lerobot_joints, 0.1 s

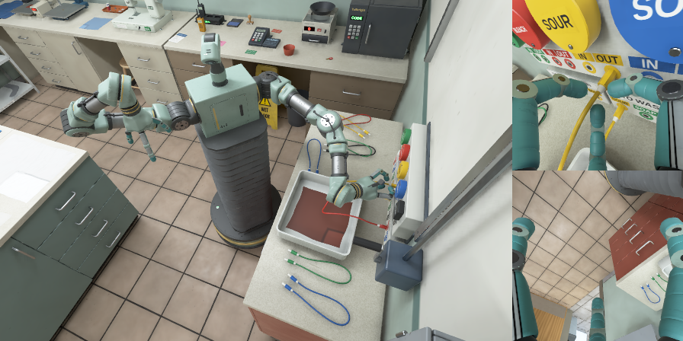R joints 167 69 -111 123 -107 159 118, 218 -345 440, 0 0 -100, 57 82 0, 142, tips 0 -82 147, 71 41 147, -71 41 147. L joints 92 20 -119 54 94 -136 -93, 658 433 214, 9 96 -26, 99 -5 13, 26, tips 0 21 132, 18 -11 133, -18 -10 132. Torso joints 433. Base. Camera 1023 -222 1132, -58 19 -79, 41 91 -8
{"right_j1.pos": 166.8, "right_j2.pos": 68.7, "right_j3.pos": -110.5, "right_j4.pos": 122.8, "right_j5.pos": -106.8, "right_j6.pos": 159.2, "right_j7.pos": 117.5, "right_grip.pos": 100, "right_thumb_x.pos": 0.0, "right_thumb_y.pos": -81.8, "right_thumb_z.pos": 146.7, "right_index_x.pos": 70.7, "right_index_y.pos": 40.8, "right_index_z.pos": 146.7, "right_middle_x.pos": -70.7, "right_middle_y.pos": 40.8, "right_middle_z.pos": 146.7, "left_j1.pos": 91.5, "left_j2.pos": 19.7, "left_j3.pos": -118.8, "left_j4.pos": 54.1, "left_j5.pos": 94.0, "left_j6.pos": -135.6, "left_j7.pos": -92.6, "left_grip.pos": 18, "left_thumb_x.pos": 0.0, "left_thumb_y.pos": 21.0, "left_thumb_z.pos": 132.4, "left_index_x.pos": 17.8, "left_index_y.pos": -10.7, "left_index_z.pos": 132.5, "left_middle_x.pos": -18.0, "left_middle_y.pos": -10.4, "left_middle_z.pos": 132.2, "t1.pos": 432.9, "forward.pos": 0.0, "left.pos": 0.0, "turn_left.pos": 0.0}

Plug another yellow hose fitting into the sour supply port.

{"right_j1.pos": 166.8, "right_j2.pos": 68.7, "right_j3.pos": -110.6, "right_j4.pos": 122.8, "right_j5.pos": -106.8, "right_j6.pos": 159.2, "right_j7.pos": 117.5, "right_grip.pos": 100, "right_thumb_x.pos": 0.0, "right_thumb_y.pos": -81.8, "right_thumb_z.pos": 146.7, "right_index_x.pos": 70.7, "right_index_y.pos": 40.8, "right_index_z.pos": 146.8, "right_middle_x.pos": -70.7, "right_middle_y.pos": 40.8, "right_middle_z.pos": 146.8, "left_j1.pos": 93.8, "left_j2.pos": 18.7, "left_j3.pos": -119.2, "left_j4.pos": 57.1, "left_j5.pos": 100.5, "left_j6.pos": -141.8, "left_j7.pos": -87.3, "left_grip.pos": 18, "left_thumb_x.pos": 0.0, "left_thumb_y.pos": 20.7, "left_thumb_z.pos": 132.2, "left_index_x.pos": 17.7, "left_index_y.pos": -10.7, "left_index_z.pos": 132.6, "left_middle_x.pos": -17.9, "left_middle_y.pos": -10.2, "left_middle_z.pos": 132.2, "t1.pos": 432.9, "forward.pos": 0.1, "left.pos": 0.1, "turn_left.pos": 0.0}
